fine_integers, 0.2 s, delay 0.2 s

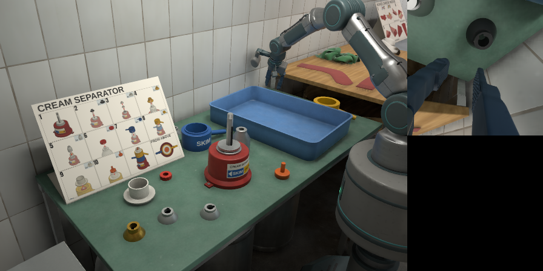R 681 -436 67, 31 -35 -88, 94 24 23, 46. Base. Camera 36 1102 637, 50 -73 -47, -83 -56 0
68134,-43551,6733,16805,20626,-1105,4641,0,0,0

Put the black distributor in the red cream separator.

67474,-40093,6840,12687,23331,106,4641,-2,-5,-1
